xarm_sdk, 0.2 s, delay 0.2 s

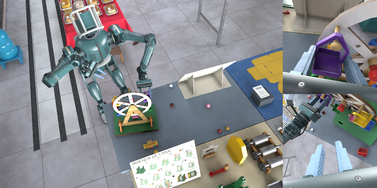R 482 -125 448, 38 56 -73, 32 -82 -46, 22. L 694 71 271, 81 -41 -41, -45 -89 0, 52. Base. Camera 1586 -423 1631, -54 28 -79, 56 83 -9
right.set_servo_cartesian([481.8, -124.9, 448.1, -147.7, -29.9, 4.0])
right.set_gripper_position(174)
left.set_servo_cartesian([694.2, 70.6, 271.2, -180.0, -65.7, -26.9])
left.set_gripper_position(399)
base.move(0.0, 0.0, 0.0)

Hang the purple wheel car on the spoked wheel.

right.set_servo_cartesian([481.9, -125.0, 448.1, -147.7, -29.9, 4.0])
left.set_servo_cartesian([694.2, 70.5, 271.3, -180.0, -65.7, -26.9])
left.set_gripper_position(523)
base.move(0.1, -0.1, 0.0)
